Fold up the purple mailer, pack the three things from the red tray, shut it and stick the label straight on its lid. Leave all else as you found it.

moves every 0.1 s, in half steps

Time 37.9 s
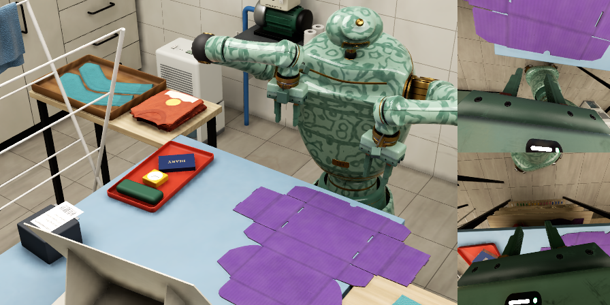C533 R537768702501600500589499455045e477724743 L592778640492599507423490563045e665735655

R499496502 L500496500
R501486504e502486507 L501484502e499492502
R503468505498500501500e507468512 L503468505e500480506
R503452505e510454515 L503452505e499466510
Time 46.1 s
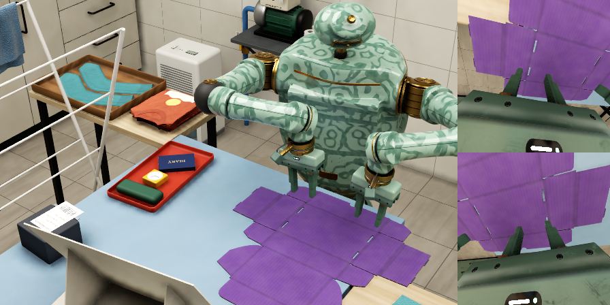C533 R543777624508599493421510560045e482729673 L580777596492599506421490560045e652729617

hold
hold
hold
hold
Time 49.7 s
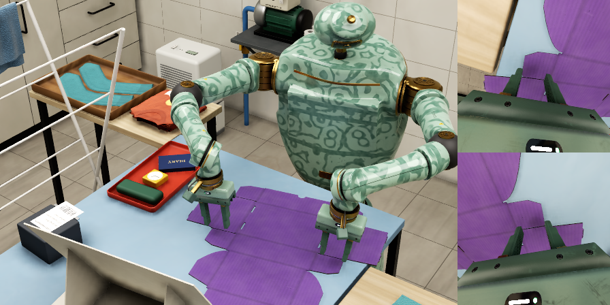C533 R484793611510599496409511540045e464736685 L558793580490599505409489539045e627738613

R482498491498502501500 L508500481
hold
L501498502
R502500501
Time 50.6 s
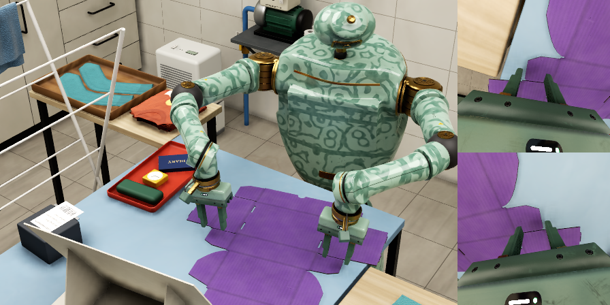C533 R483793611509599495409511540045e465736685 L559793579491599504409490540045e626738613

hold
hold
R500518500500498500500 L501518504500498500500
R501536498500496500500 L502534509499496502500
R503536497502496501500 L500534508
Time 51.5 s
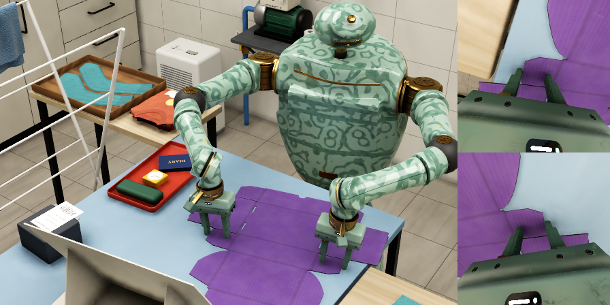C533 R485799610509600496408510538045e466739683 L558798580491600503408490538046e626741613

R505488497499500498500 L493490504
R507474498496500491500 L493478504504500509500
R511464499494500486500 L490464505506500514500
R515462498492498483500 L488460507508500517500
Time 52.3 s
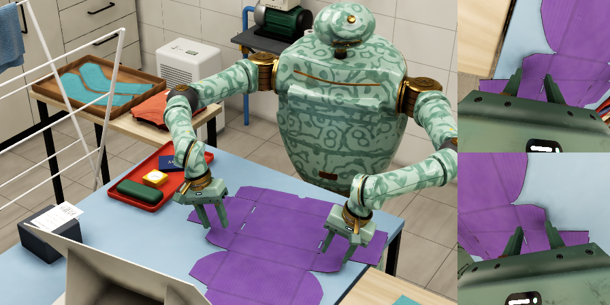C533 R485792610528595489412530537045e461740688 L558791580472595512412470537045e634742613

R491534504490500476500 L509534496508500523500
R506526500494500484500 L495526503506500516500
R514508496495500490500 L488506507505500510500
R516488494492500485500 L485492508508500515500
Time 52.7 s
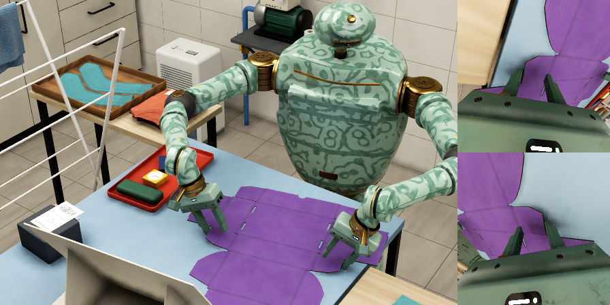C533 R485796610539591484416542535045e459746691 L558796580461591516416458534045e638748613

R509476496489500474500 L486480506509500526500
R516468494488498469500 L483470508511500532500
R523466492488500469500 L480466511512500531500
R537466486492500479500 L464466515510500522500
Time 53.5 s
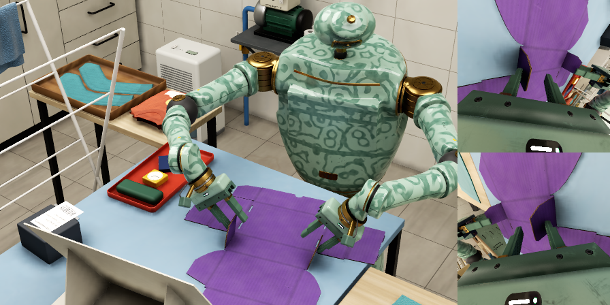C533 R500786603559577476429564530045e460749689 L542785587441577525429436529045e635752613

R554512478 L445512524
R544526484 L455526518
R535532487 L466532517
R526530491501500504500 L476532512499500498500
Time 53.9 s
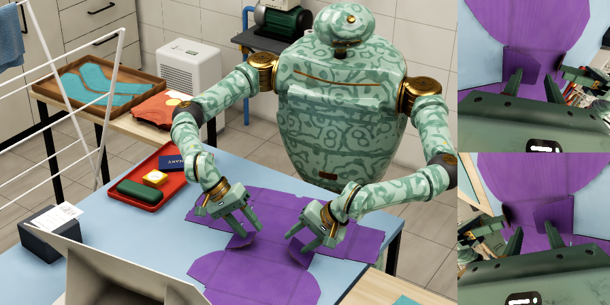C533 R509791600559577476429564530045e464752685 L533791590441577525429436529045e628754613

R517528492502500507500 L485528508497500495500
R509516498 L493516504
R500504500 L499504502
R488480505499500496500 L511478497503500503500
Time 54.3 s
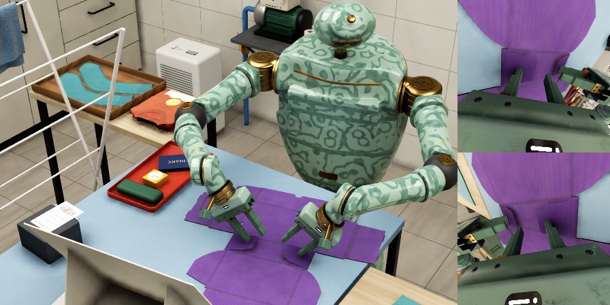C533 R510793599557579477427561530045e466752683 L532793591443579523427438530044e626755614

R471452514498500493500 L530450490503500505500
R442440529498500499500 L561440478499500502500
R422450546502500507500 L588452476496500493500
R416474565509500519500 L604470487493500481500
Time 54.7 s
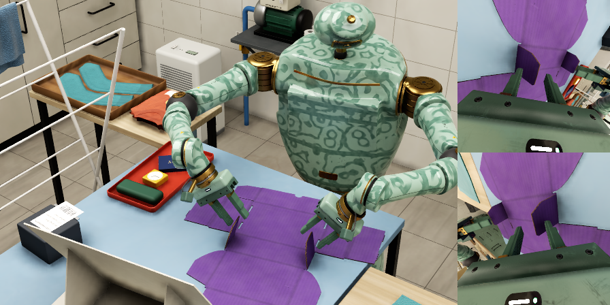C533 R497783606556580477426560531045e460747689 L546782586444580522426440531045e635750613

R430492582513500527500 L606488508489500472500
R463506598514500531500 L595506540489502468500
R494516607514500531500 L579518571489502468500
R519526608514498531500 L563524591488500469500
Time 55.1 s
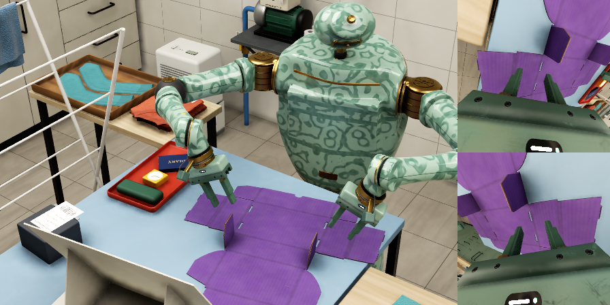C533 R491784626537592484416540535045e451741702 L564784596463592515415460535045e650744615

R533528608512498529500 L552526599489500472500
R539528607511500526500 L547528603491500472500
R539528607514500525500 L547528603491500472500
R538526607514500525500 L545526603491502474500
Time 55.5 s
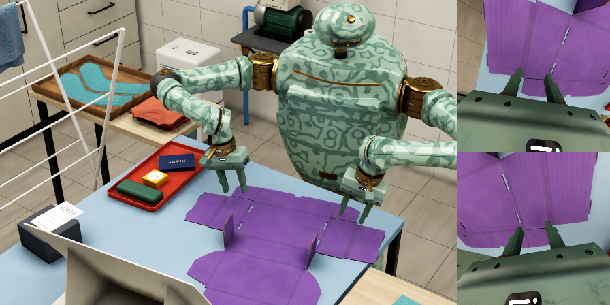C533 R498790647519598492410521538045e447739711 L574790617481598507409479537045e657741617

R536524598512500524500 L543524596491502474500
R523516565508500517500 L530516563494500484500
L511506526498500493500
hold
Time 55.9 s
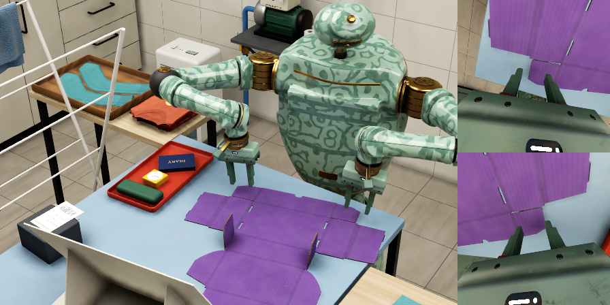C533 R502793658509599496408510538045e447738713 L579792627490599504408489538045e657740617

R502500501
R501502502 L499502502
R497520503500498500500 L493520508501498498500
R491538502501496498500 L488538511
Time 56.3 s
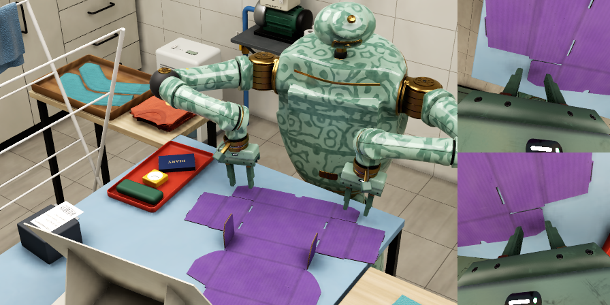C533 R502795658510599496408510537045e447739713 L578795628491599504408490537045e656741617

R494536500 L488536511
R502520499 L490520505
R511506497 L490506505
R516504496 L488504507
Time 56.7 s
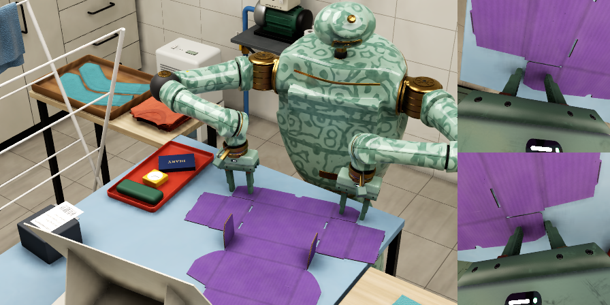C533 R502799658510599497408510537046e447741713 L576799629491600504408491537046e653743616

R512498495 L488498507502500501500
R509492498 L493492504
R507478498496500493500 L493478502504500509500
R511466499494500486500 L491464504506500516500
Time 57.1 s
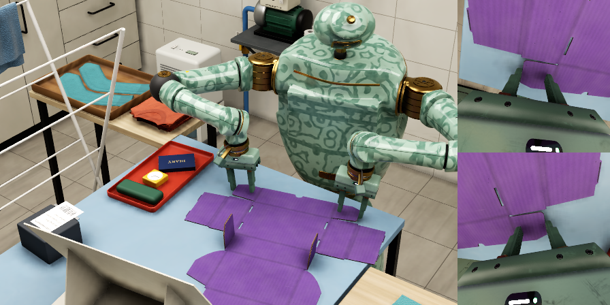C533 R503796657512599496408512537047e447741712 L575796629489599505408488537047e652743616

R514462496493498481500 L488460507507500519500
R514466496491498481500 L488464505506500521500
R499484502490500476500 L502484499508500523500
R483506510489500474500 L519506491511500528500
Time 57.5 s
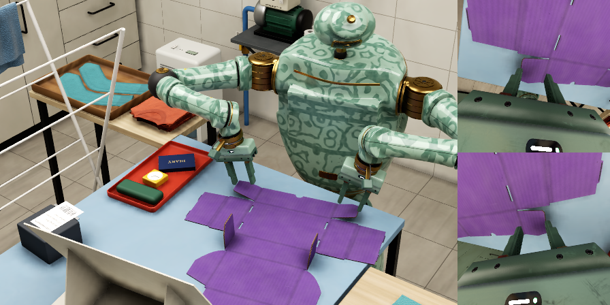C533 R503791657526596490411527536045e445742718 L575791629476596510410474536045e659744618

R481526509489500474500 L521528492511500526500
R493534504490500476500 L511534497508500523500
R507526498494500484500 L497524503506500516500
R514508496497500489500 L486506506505500512500
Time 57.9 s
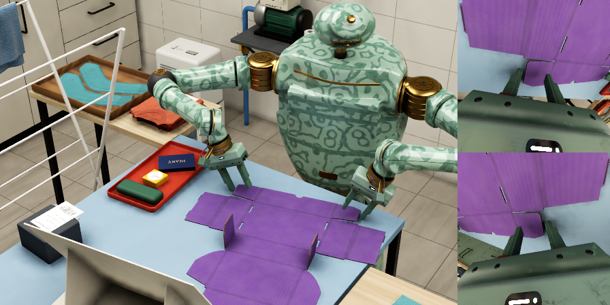C533 R501796658538591485415541534046e443747728 L577796629462591516415459534045e670751623

R516492494494498484500 L486492506508500517500
R514480494489498474500 L489480503510500524500
R519472493486500469500 L484470506512500531500
R525466493486500469500 L478466510511500532500
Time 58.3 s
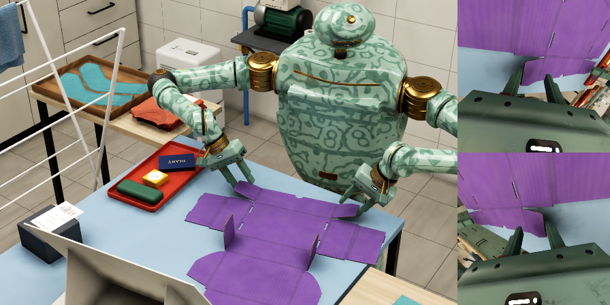C533 R505792657553582479424557530045e442749733 L574792630447582522424443530045e674753626

R537466486492500477500 L464466515508500523500
R549466481495500488500 L451466519505500512500
R559474478 L441472524
R561482476 L438482526
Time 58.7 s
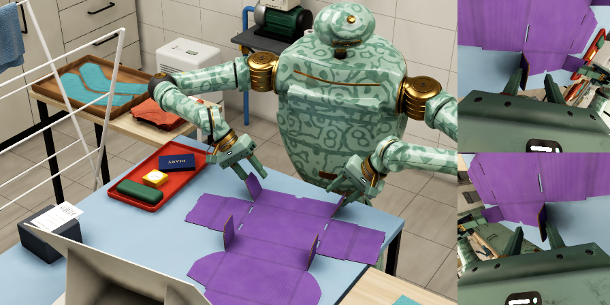C533 R515786653560577477429564528045e443750728 L563786634441577524428436529045e669755623

R559498478e510500445 L443498525e441502472
R554512478 L446512522e448506479
R544524484 L455524518
R537530488 L464532517
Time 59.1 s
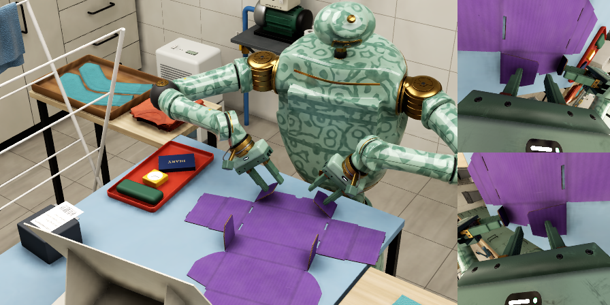C533 R525789649560577477429564528045e446751717 L553789638441577524428436529045e657756618

R523532492501500502500 L478534512499498498500
R516528494503500505500 L485528508497500495500
R507518498 L493516504
R504506501 L498506501
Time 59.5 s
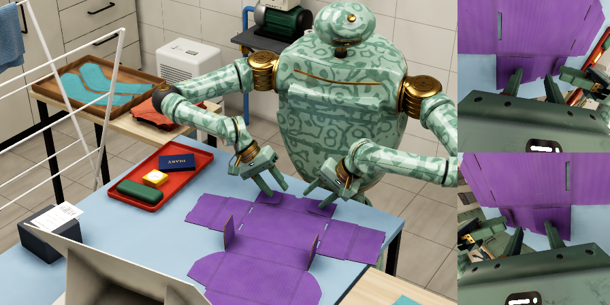C533 R528793648557579477427562529045e447752713 L551793639443579523427439530045e653758617

R492480506499500496500 L509480496503500503500
R473452513498500493500 L528452489505500506500
R441442522499500498500 L558440473499500502500
R415452527502500507500 L582452462496500493500
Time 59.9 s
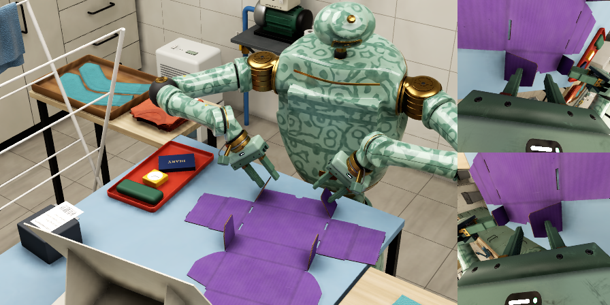C533 R519784651558578477428563529045e445750720 L559784635443579523427438529045e660754619

R397474516507500519500 L586472442493500481500
R390490499512500529500 L579490423489500472500
R390508483515500534500 L570510412487500465500
R397520474515498536500 L559522411486500463500
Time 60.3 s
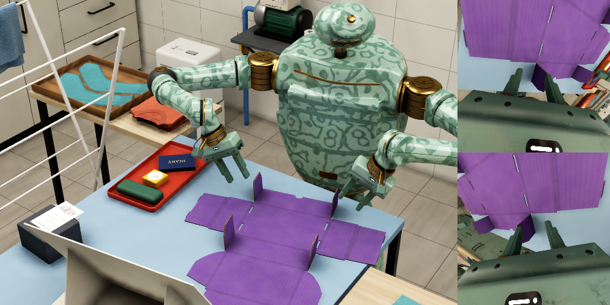C533 R497784650542589484417545533045e443743725 L574783620459590517417456533045e667747622

R400532471516498538500 L553532411484500462500
R403536469516500538500 L551536413484502462500
R405538470513500539500 L551538413484500462500
R410534472512500537500 L547534418485500464500
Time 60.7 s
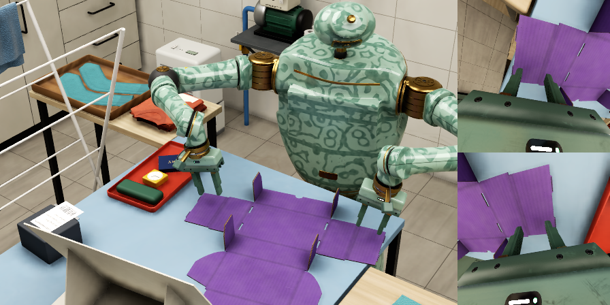C533 R480790644521598493409522536045e445740717 L583790604480598509409479536045e663742620

R440520483509500526500 L530522446490500476500
L512508479
hold
L501498502
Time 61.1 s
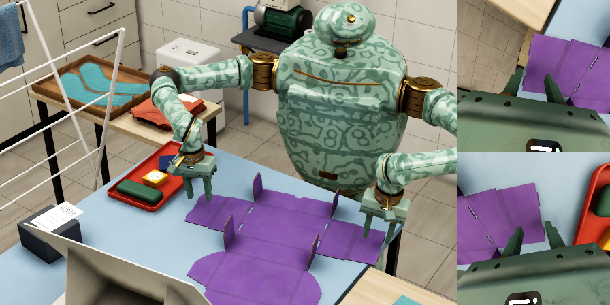C533 R473793642510599497407511536045e447738714 L587793597490599505408489537045e660740618

hold
hold
R499520496 L499518498498500499500
R499538489498502499500 L497536497
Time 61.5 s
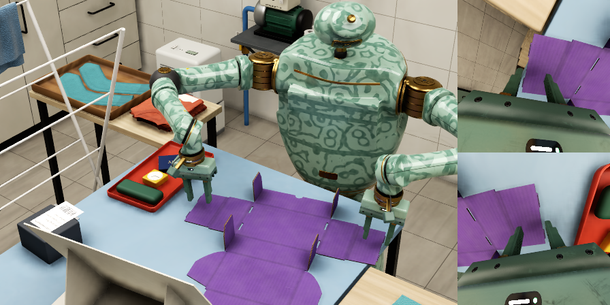C533 R472796641510599497407510537045e447739713 L587795597491600504408490537045e660741618

R501536490 L494536498
R506520495 L492522500
R511506497499500502500e502496492 L490506505
R516504496 L488498507e491494495
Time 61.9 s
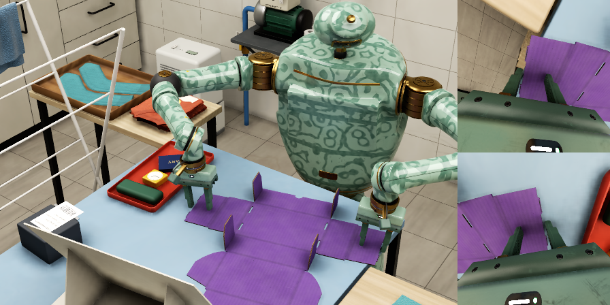C533 R473799640509600496408510537046e447740712 L585799597491600503408490537046e659743618

R516498496 L490494505
R509492498499500496500 L491486504501500502500
R506478502496500491500 L490472505502500509500
R508464500494500484500 L490460507504500516500
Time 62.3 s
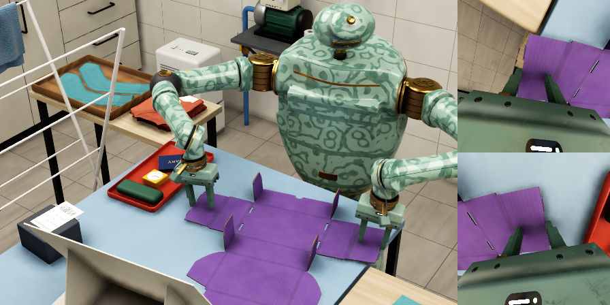C533 R474797639510599496408511537047e447740711 L584797597490599504408489537047e659742618

R518456497492498479500 L487456509508500521500
R523456492490498478500 L481456509510500522500
R528458491490498478500 L476460512508500521500
R525466493492498477500 L478468510508500523500
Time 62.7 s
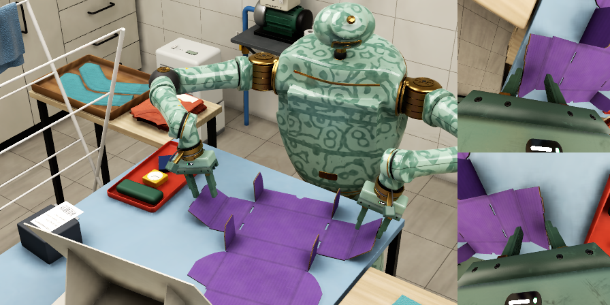C533 R477787638525596489411527536046e446739714 L580787599475596509410473536045e661741619

R499492502491500474500 L504492499509500526500
R471516512490500476500 L535512487510500524500
R466536515494500484500 L540512485506500514500
R476542512 L521502492
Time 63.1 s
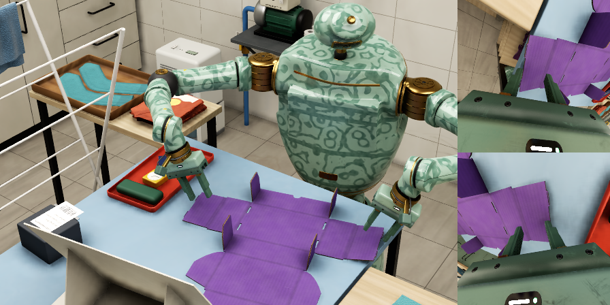C533 R473792640538592485415540534045e444743720 L586788596463592514415460534045e669745622

R488530505 L474498511499500496500
R497512503 L426498531496500491500
L400496542494500486500
L396496542494500486500
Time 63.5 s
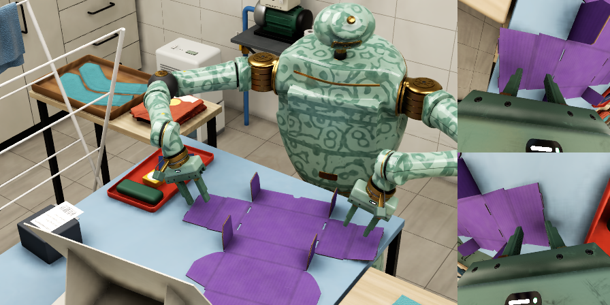C533 R472795641538591485415540534045e444745721 L574788601469594513413466535045e659744618

R500498500 L400494542494500486500
L400496542494500486500
L400504542495500488500
L400516542495500488500
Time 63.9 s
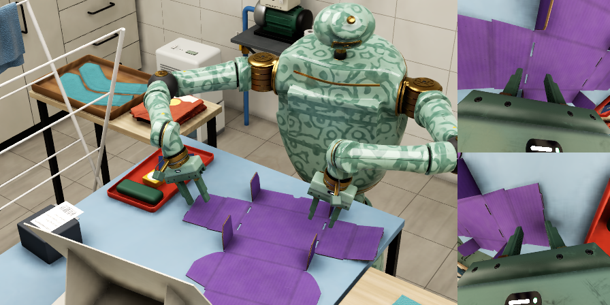C533 R472795641538591485415540534045e444745721 L550789610480598508409478536045e636741613

L408534538496500491500
L417546534496500493500
L450534521
L483514508
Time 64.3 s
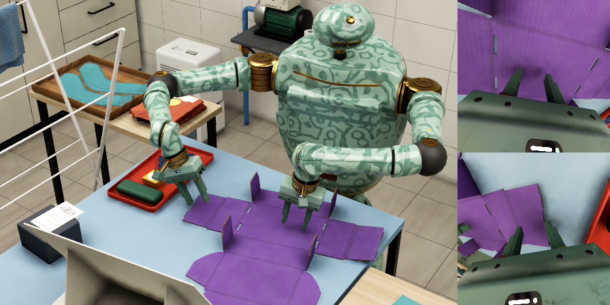C533 R472795641538591485415540534045e444745721 L536796616485599506408484537045e617743614

hold
hold
hold
hold
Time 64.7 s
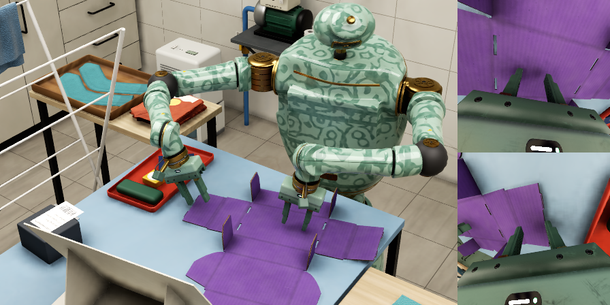C533 R472795641538591485415540534045e444745721 L536796616484599506408483536045e617743614

R499498502
hold
R499498502
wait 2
R499498502500500506500 L532472489501500502500
R499496502504500514500 L567450476503498505500
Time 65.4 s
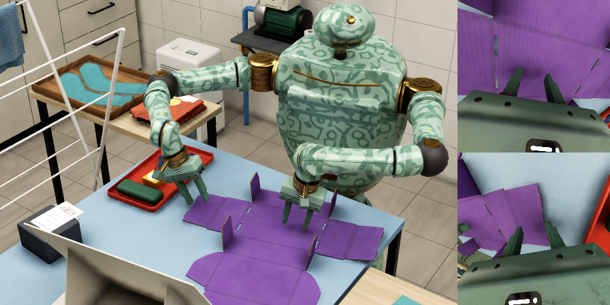C533 R472794641537592485415540534045e444745721 L537796616484599506408483537045e620742613

R500494500506500516500 L591450466501498504500
R500494500506498516500 L598470464500500500500
R498496499506498516500 L601486463499500496500
R498496501508500517500 L604496459498500493500
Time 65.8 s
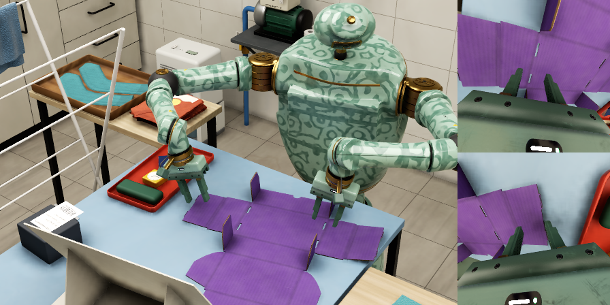C533 R471794641526596489411528535045e445742718 L558787608483598506408481535045e639739613

R498496499508500517500 L605500460498500493500
R498496499506500516500 L605504460498500493500
R498496501506500516500 L599522462496500491500
R498496501506498516500 L587534467496500491500
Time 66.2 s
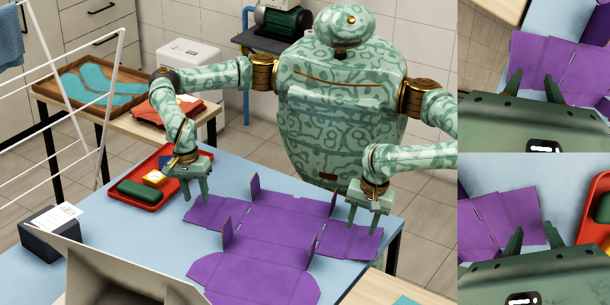C533 R471793641514599494408515536045e446739715 L579789599487599505408486536045e656738617

L556528481498500493500
hold
R499498502
hold
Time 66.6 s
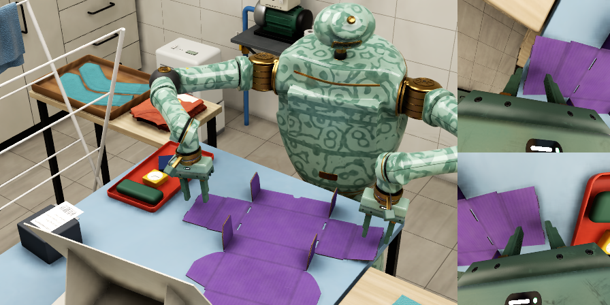C533 R470793640510599496407511536045e447738713 L586792597490599504407489536045e660739618

hold
hold
hold
R502498501
L502498501
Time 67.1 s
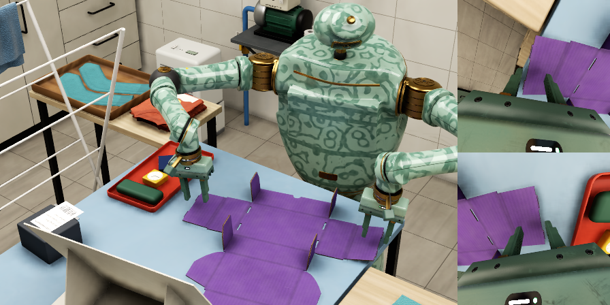C533 R471793640510599496407511536045e447738713 L586792597490599504407489536045e660739618

hold
hold
hold
R502520501502502501500 L498522501
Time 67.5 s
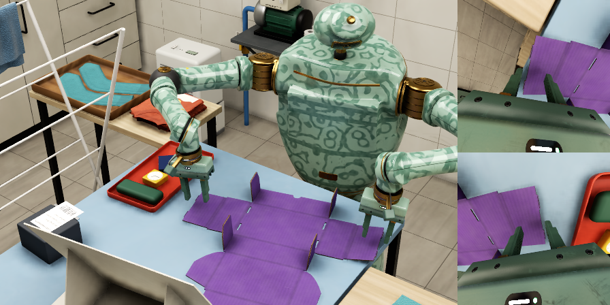C533 R471793640510599496407511536045e447738713 L586792597490599504407489536045e660739618

R502538499 L495540503501500498500
R502538499 L493538502
R505520497 L493520502
R511508497 L492508506
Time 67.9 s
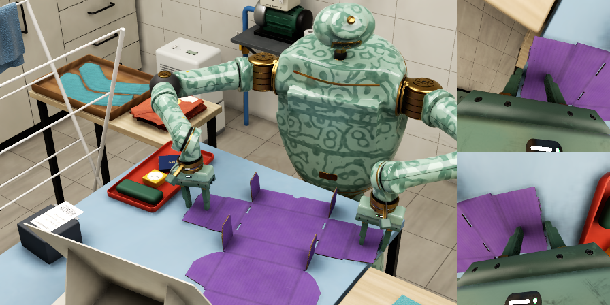C533 R471799640510599497408510537045e447741712 L585799597491599504407490536045e659742618

R516502496 L487502509
R511496497 L488498507
R507490498 L490490505501500502500
R506476500496500493500 L493476504502500509500
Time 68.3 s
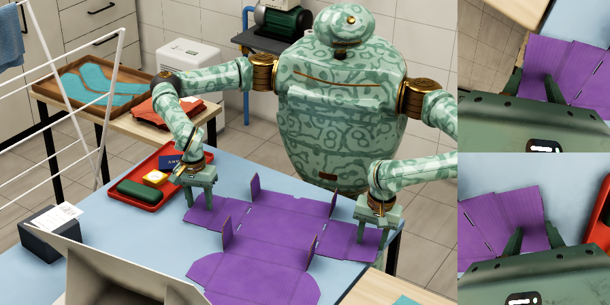C533 R473798639509599497408510537046e447741711 L583798598491599504407490536046e657742617

R511462499494498486500 L492464506504500516500
R516456496491498481500 L488458507506500521500
R519456493492500479500 L483456508508500521500
R523458492492500477500 L478458510508502521500
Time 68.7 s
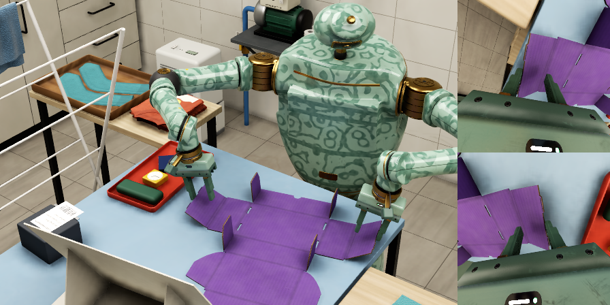C533 R475789638522597491410523536046e446740714 L581789599478597508409477535046e661741618

R521466494492500477500 L481466509508502521500
R497490503490500476500 L506490500510500524500
R469516514490500476500 L535512487510500524500
R464536515 L542514485506500516500
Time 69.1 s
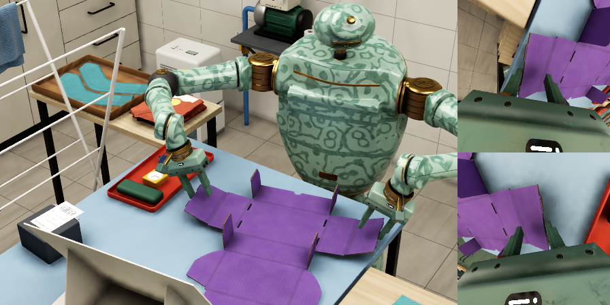C533 R473789639537592486415539534045e445742719 L584789598464592515414461533045e667744621

R476542510
R490530505 L472496511499500496500e478490489
L425496528497500489500e436484469
L400496542494500486500
